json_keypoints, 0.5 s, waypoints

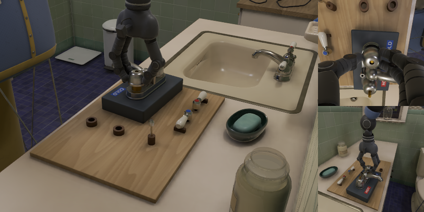R 575 38 113, -1 -2 -100, -100 1 1, 35, tips 0 -30 176, 15 27 178, -15 28 178. Camera 1051 -683 543, -42 74 -52, 86 51 3
{"arm": {"points": [575.5, 41.0, 233.1, 602.1, 38.2, 113.0, 547.3, 38.6, 113.3], "thumb": [0.0, -29.7, 176.3], "index": [15.2, 26.9, 177.9], "middle": [-15.2, 28.3, 177.9]}}

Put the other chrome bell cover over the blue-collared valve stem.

{"arm": {"points": [574.7, 41.1, 215.2, 594.7, 37.5, 95.3, 554.9, 37.7, 95.2], "thumb": [0.0, -21.5, 174.3], "index": [15.2, 20.9, 176.9], "middle": [-15.2, 22.3, 176.9]}}
